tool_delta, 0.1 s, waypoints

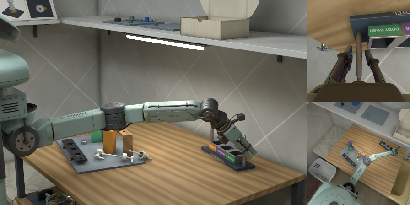R 364 630 1719, 65 73 20, -30 0 95, 36. Base. Camera 704, 0 24 97, 100 0 0

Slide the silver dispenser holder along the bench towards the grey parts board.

R500501499500500500464 B500500499
